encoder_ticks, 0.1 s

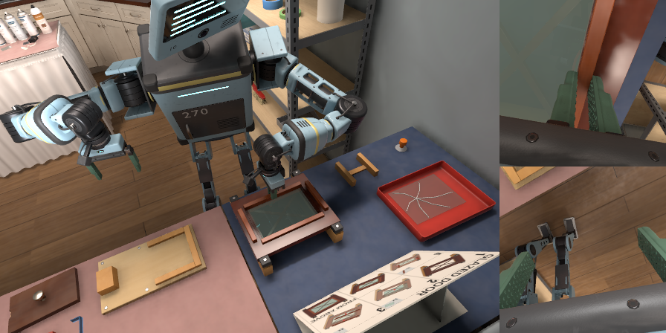R joints 126 68 -79 130 108 -104 64, 357 -297 278, 1 0 -100, 0 -100 0, 110. L joints 93 41 -79 119 74 -95 -1, 416 159 86, 1 1 -100, -97 -23 -1, 13. Torso joints 432. Base. Camera 1036 61 904, -68 4 -73, 18 98 -11
3481,2827,1145,3525,3273,870,2774,110,3101,2514,1153,3400,2891,964,2034,13,432,0,0,2048

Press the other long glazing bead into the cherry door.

3483,2828,1146,3525,3275,869,2775,110,3113,2515,1143,3403,2902,970,2037,0,432,0,0,2048
